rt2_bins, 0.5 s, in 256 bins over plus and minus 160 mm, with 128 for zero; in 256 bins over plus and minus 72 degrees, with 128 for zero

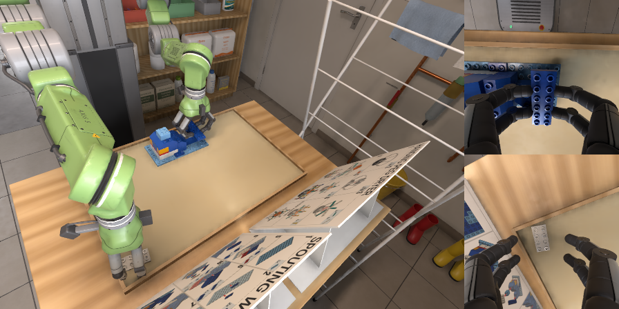R 669 -186 907, 0 0 -100, -94 33 0, 75, tips 19 -46 147, 18 46 147, -18 46 146, -18 -46 147. L 393 140 886, 2 -1 -100, -1 100 -1, 26, tips 18 22 127, 18 -19 126, -18 -20 127, -18 23 127. Base. Camera 921 -207 1448, -48 51 -71, 61 78 15

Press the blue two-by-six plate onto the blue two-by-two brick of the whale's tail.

0 129 128 127 128 128 128 101 128 128 128 128 128 128 128 128 128 128 128 128 129 128 141 128 128 128 233 128 128 128 128 128 128 128 128 128 128 128 128 128 128 128
